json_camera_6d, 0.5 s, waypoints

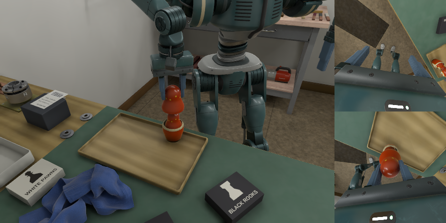R 16 -52 702, 4 81 58, -98 15 -14, 46. L 451 -125 607, 3 81 58, -98 15 -15, 110. Base. Camera 540, -3 -81 -58
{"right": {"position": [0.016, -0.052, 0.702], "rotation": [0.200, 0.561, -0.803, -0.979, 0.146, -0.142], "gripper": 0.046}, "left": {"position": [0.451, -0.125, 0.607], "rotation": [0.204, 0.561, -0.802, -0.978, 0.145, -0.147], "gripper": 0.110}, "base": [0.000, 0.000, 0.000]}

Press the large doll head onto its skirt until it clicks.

{"right": {"position": [0.018, -0.014, 0.728], "rotation": [0.209, 0.575, -0.791, -0.978, 0.127, -0.167], "gripper": 0.035}, "left": {"position": [0.451, -0.125, 0.607], "rotation": [0.204, 0.561, -0.802, -0.978, 0.146, -0.147], "gripper": 0.110}, "base": [0.000, 0.000, 0.000]}
